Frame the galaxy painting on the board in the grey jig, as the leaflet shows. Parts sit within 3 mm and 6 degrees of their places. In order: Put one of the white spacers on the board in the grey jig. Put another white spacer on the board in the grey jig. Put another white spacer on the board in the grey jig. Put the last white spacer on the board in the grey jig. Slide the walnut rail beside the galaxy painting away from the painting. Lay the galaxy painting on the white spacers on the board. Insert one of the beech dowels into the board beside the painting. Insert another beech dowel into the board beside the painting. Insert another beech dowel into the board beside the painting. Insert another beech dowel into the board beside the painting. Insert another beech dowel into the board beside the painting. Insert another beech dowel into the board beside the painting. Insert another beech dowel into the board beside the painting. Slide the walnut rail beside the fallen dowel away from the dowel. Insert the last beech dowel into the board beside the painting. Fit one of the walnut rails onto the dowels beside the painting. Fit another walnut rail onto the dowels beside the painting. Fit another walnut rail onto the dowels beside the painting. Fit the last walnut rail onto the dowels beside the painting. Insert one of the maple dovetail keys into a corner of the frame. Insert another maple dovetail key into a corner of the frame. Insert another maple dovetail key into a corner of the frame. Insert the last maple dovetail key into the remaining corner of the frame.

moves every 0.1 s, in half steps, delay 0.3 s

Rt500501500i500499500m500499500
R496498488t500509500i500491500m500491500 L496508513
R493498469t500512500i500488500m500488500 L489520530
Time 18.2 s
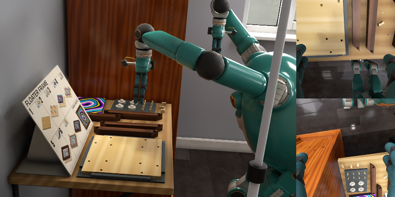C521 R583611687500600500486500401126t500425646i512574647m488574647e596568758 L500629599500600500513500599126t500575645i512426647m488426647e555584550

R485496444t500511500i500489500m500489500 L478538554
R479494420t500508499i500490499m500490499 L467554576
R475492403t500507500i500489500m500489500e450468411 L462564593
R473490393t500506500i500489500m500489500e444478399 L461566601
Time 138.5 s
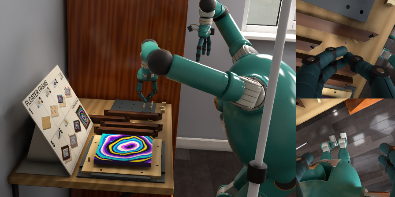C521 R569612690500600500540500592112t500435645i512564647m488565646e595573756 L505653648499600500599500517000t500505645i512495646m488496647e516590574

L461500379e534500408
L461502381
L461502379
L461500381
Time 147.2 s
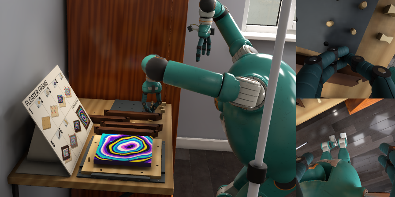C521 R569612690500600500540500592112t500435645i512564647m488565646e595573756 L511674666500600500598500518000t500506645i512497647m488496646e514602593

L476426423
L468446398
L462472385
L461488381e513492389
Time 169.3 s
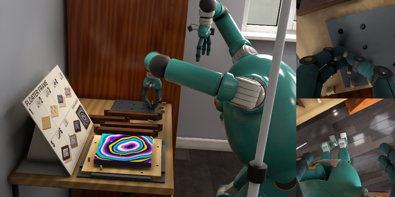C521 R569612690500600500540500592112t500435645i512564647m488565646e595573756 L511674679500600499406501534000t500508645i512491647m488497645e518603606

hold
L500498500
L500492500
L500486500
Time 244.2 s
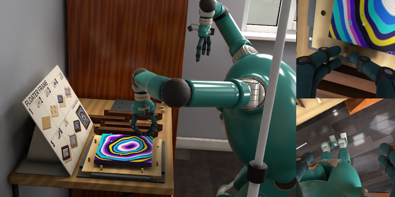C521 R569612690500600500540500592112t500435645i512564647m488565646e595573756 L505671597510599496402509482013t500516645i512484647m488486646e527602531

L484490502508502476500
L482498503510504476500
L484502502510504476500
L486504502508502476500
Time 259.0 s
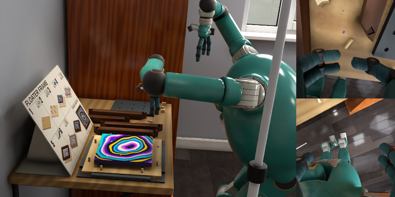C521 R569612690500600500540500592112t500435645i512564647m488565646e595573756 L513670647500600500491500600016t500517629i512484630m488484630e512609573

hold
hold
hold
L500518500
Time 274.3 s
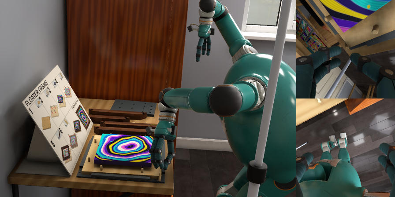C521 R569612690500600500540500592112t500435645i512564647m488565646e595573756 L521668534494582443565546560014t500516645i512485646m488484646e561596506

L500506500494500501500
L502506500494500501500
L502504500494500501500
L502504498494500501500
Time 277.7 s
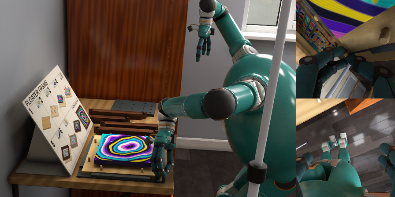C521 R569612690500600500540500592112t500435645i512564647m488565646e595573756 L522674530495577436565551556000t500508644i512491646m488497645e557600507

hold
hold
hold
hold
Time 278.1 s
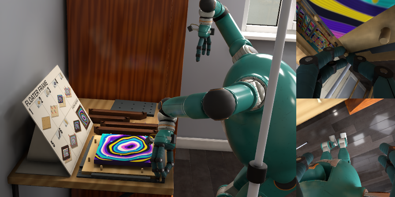C521 R569612690500600500540500592112t500435645i512564647m488565646e595573756 L522674530495577436565551556000t500509645i512491647m488496645e557600507

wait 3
L500498502
L501496504
L501492506
L501488506
L501486508
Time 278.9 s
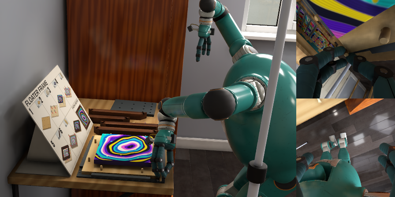C521 R569612690500600500540500592112t500435645i512564647m488565646e595573756 L522674530495577436565551556000t500509645i512491647m488495646e557600507

L502482510
L500472510502498500500
L500462512504494499500
L498464537512482500500
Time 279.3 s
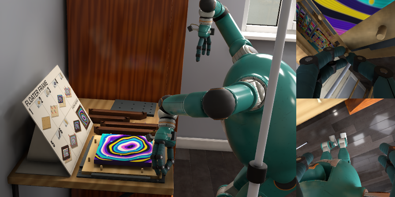C521 R569612690500600500540500592112t500435645i512564647m488565646e595573756 L522672531495577436565551556000t500509645i512492647m488495646e556599507

L496472565522470501500
L495480582531460501500e465496522
L497488583535454503500
L497494582535452507500m500501500
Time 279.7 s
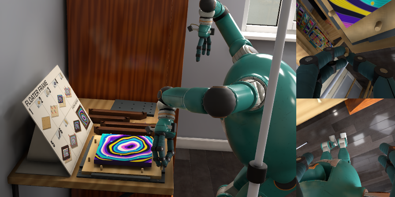C521 R569612690500600500540500592112t500435645i512564647m488565646e595573756 L522666534497578438563550560000t500509645i512492647m488495646e556598508

L498500575534452511500
L498502575535452515500
L500502577533452517500t500497499i500504498
L501508585531452519500i500505498
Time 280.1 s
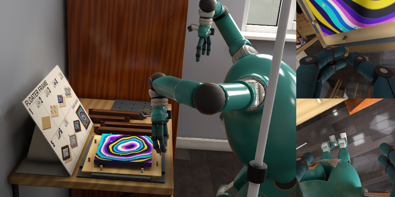C521 R569612690500600500540500592112t500435645i512564647m488565646e595573756 L521662554512592462536532588000t500509645i512492647m488495646e550598511

L501516585527456520500i500504498
L500528565521468515500i500505498
L500534540512480510500t500497499
L501524518505490505500
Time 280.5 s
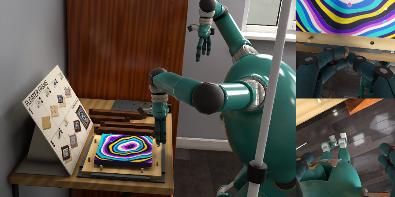C521 R569612690500600500540500592112t500435645i512564647m488565646e595573756 L520663569509599486503514599000t500509645i512492647m488496646e549598512

Lt500498499i500504498
hold
L500500500
hold
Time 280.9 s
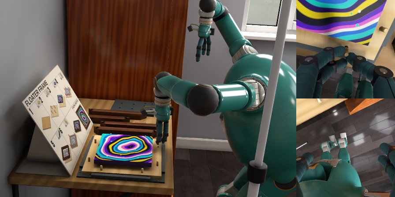C521 R569612690500600500540500592112t500435645i512564647m488565646e595573756 L520669582500600499482501598000t500509645i512492647m488496646e546600513

L502502500499500504500
L504506499497500509500
L502506500497500507500
L502506500
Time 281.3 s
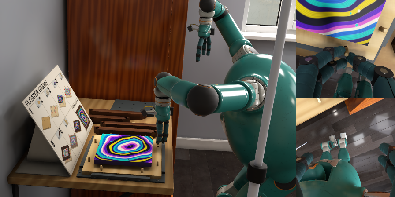C521 R569612690500600500540500592112t500435645i512564647m488565646e595573756 L520669582500600500481500598000t500509645i512492647m488496646e546600513

L500506500
L500506500
L500506500
L500506500
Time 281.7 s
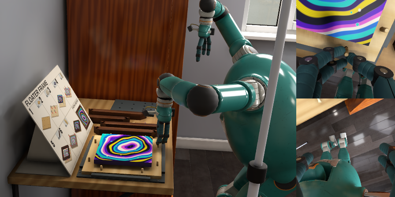C521 R569612690500600500540500592112t500435645i512564647m488565646e595573756 L521670582496600498481501598000t500509645i512492647m488496646e546600513

hold
hold
hold
Lt500499500i500502499
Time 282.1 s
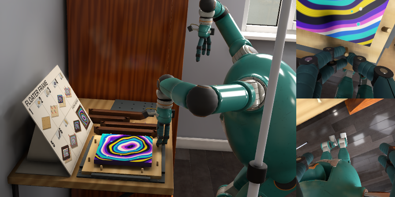C521 R569612690500600500540500592112t500435645i512564647m488565646e595573756 L521671582496600498481502598000t500509645i512492647m488496646e545600513

Lt500499500i500501500
Lt500502500i500499500m500498500
Lt500503500i500497500m500497500
Lt500504500i500496500m500495500
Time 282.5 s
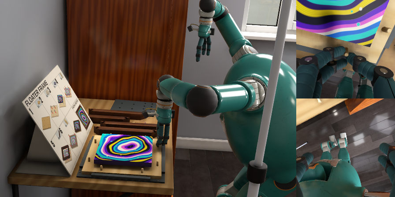C521 R569612690500600500540500592112t500435645i512564647m488565646e595573756 L521672582496600498481502598000t500509645i512491647m488496646e545600514

Lt500506500i500495500m500492501
Lt500504500m500492501
hold
hold
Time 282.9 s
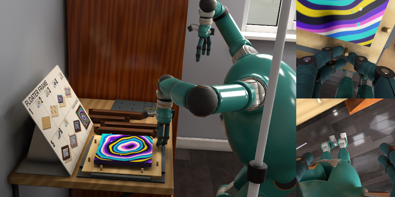C521 R569612690500600500540500592112t500435645i512564647m488565646e595573756 L521672582496600498481502598003t500512645i512489647m488494645e545600513

Lm500498500
L500496500
L500488500
L501482504492500499500
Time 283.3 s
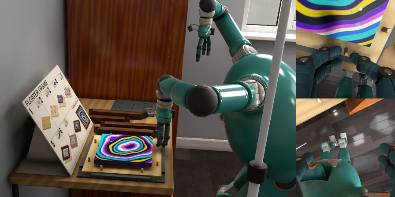C521 R569612690500600500540500592112t500435645i512564647m488565646e595573756 L521672582496600498481502598013t500516645i512485647m488486646e545600513

L499480508479502495500
L500486516472504492500
L499494520468504491500e430510568
L501500520466504491500
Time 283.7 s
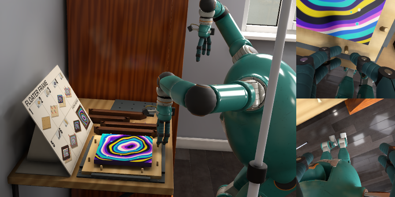C521 R569612690500600500540500592112t500435645i512564647m488565646e595573756 L521669582497600493481506598013t500516645i512485647m488485646e544600514

L501500520469504493500
L500504514475504494500
L499508506
L500512500
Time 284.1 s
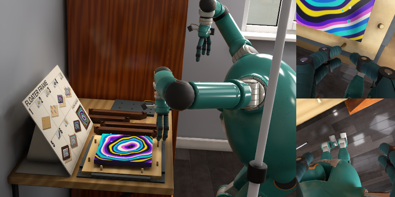C521 R569612690500600500540500592112t500435645i512564647m488565646e595573756 L521667586503596471486530594013t500516645i512485647m488485646e530602528

L502512500
L500512502
L501514504
L500518502
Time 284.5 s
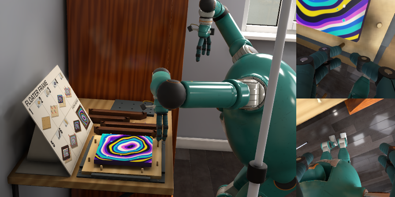C521 R569612690500600500540500592112t500435645i512564647m488565646e595573756 L521669587505593463487538592013t500516645i512485647m488485646e524605535

L500520500
L501522496
L501524492i500502501
L502524490
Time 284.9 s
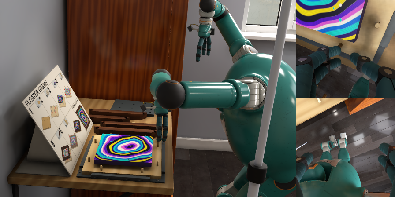C521 R569612690500600500540500592112t500435645i512564647m488565646e595573756 L521670588504593462487538592014t500516645i512484646m488485646e524606536

L502522490
L501522494i500502503
L500524500
L499524506i500502504
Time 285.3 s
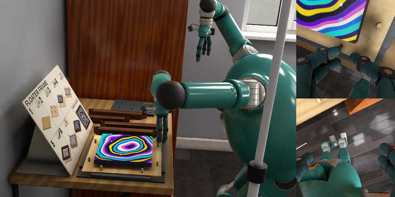C521 R569612690500600500540500592112t500435645i512564647m488565646e595573756 L521671587503592462487539591014t500516645i512484644m488485646e524606536

L500524510i500502504
Li500505503
L501524494i500508502
L502524488i500510501
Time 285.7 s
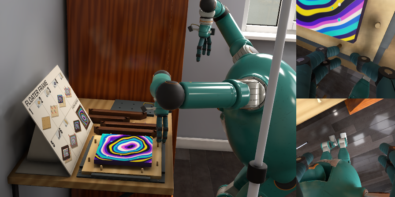C521 R569612690500600500540500592112t500435645i512564647m488565646e595573756 L521671588503592461487539591015t500516645i512482645m488485646e523607537

L502524488i500513500
Li500513500
Li500513500
Li500513499
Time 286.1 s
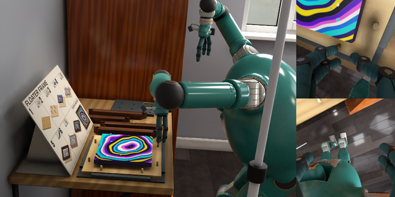C521 R569612690500600500540500592112t500435645i512564647m488565646e595573756 L521671588503592461487540591016t500516645i512479648m488485646e523607538

L501522494t500509500i500504500m500491500
L501514494t500510500i500501499m500490500
L501506494t500509500i500499499
L501496494i500498500
L501486496i500496500
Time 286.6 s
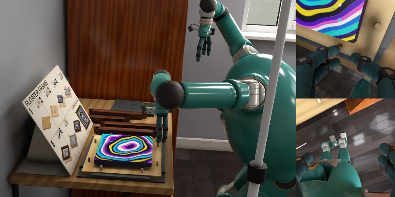C521 R569612690500600500540500592112t500435645i512564647m488565646e595573756 L521671588503592460487540591017t500517645i512481648m488484646e523607537

L500474500i500495500
L499464504i500495500
L493454507504500499500i500496500e506472499
L475448522508500499500e501470508
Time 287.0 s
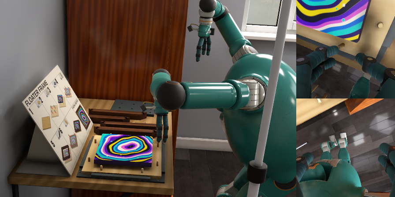C521 R569612690500600500540500592112t500435645i512564647m488565646e595573756 L521669587504593463487538592031t500526645i512480647m488475646e524606535

L451444546510500500500e490464528
L429454566514500502500e479472548
L415470580519500503500e474486555
L408486585521500503500e473504559
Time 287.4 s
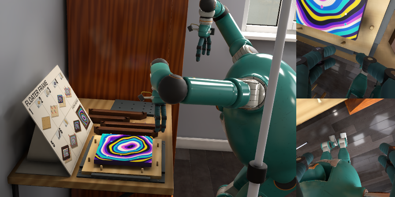C521 R569612690500600500540500592112t500435645i512564647m488565646e595572756 L517658590505594467487534593034t500526645i512475647m488475646e525601536

L406494585521500503500e472508565
L408500585521500503500
L408502587521500505500
L408500585521500505500
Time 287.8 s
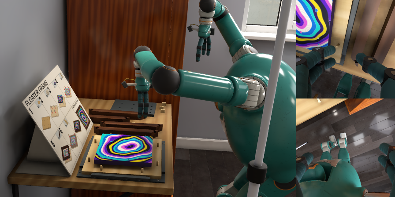C521 R569612690500600500540500592112t500435645i512564647m488565646e595573756 L498652608503598480487521597034t500526645i512475647m488475646e520597547

L410502583519500503500
L422504573513500504500
L444502555509500503500
L464502532
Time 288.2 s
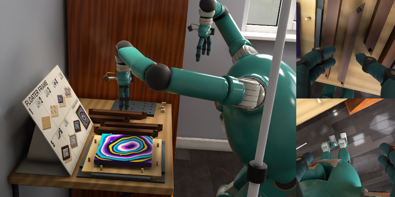C521 R569612690500600500540500592112t500435645i512564647m488565646e595573756 L478652626502600494486506599034t500526645i512475647m488475646e514600563

L484502513
hold
L500500500500500502500
hold
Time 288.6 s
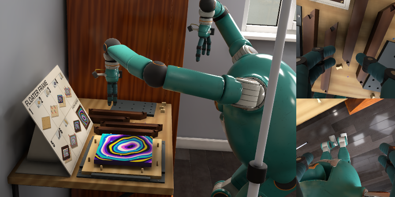C521 R569612690500600500540500592112t500435645i512564647m488565646e595573756 L468652636501600500486501599034t500526645i512475647m488475646e512603578

B499498495
B496492483
B493485469
B493483465
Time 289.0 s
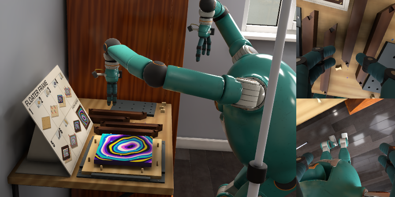C521 R569612690500600500540500591112t500435645i512564647m488565646e595573756 L467652636500600500486500599034t500526645i512475647m488475646e512603578

B495487475
hold
hold
hold
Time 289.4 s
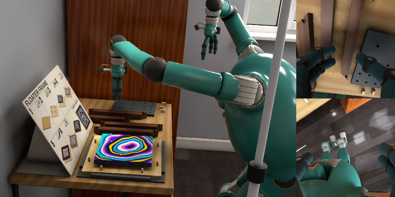C521 R579612700500600500548500588112t500435645i512564647m488565646e608573762 L473652656500600500495500600034t500526645i512475647m488475646e512603591

hold
hold
hold
hold
